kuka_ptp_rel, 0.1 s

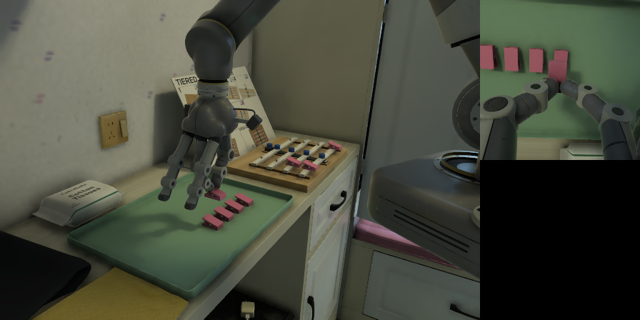R joints -25 23 20 115 -24 50 -80, 410 326 110, 0 1 -100, -48 88 1, 1, tips 0 -14 176, 30 111 168, 0 10 178, -30 112 167. Torso joints 755. Base. Camera -228 649 418, 80 -49 -34, -51 -86 2

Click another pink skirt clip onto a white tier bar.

PTP_REL {A1 2.52, A2 -0.85, A3 -0.44, A4 0.90, A5 0.41, A6 -0.09, A7 -2.67}
GRIP(0.0)
SET_thumb({thumb_x 0.0, thumb_y 1.5, thumb_z -0.2})
SET_index({index_x 0.0, index_y -1.6, index_z 1.4})
SET_middle({middle_x 0.0, middle_y -1.0, middle_z -0.1})
SET_ring({ring_x 0.0, ring_y -1.3, ring_z 0.7})
